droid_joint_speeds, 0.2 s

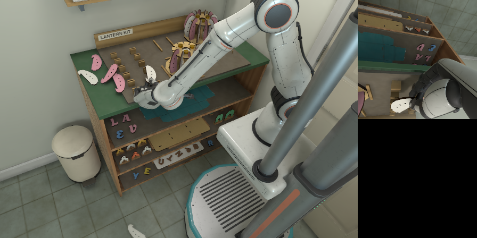R joints -59 23 125 -105 49 -23, 524 322 949, 95 -31 -9, 5 42 -90, 0, tips 22 57 176, 33 77 178, 10 78 178, -14 61 80, -31 60 72. Torso joints 533. Base. Camera -261 678 1699, 54 -37 -75, -49 -87 7

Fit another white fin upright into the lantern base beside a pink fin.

[0.29, -0.12, -0.26, 0.38, -0.16, 0.75, 1.00, 0.000, 0.000, 0.000, 0.000, 0.000, 0.000, 0.000, 0.000, 0.000, 0.000, 0.000, 0.000, 0.000, 0.000, 0.000, 0.000, 0.000, 0.000, 0.00]
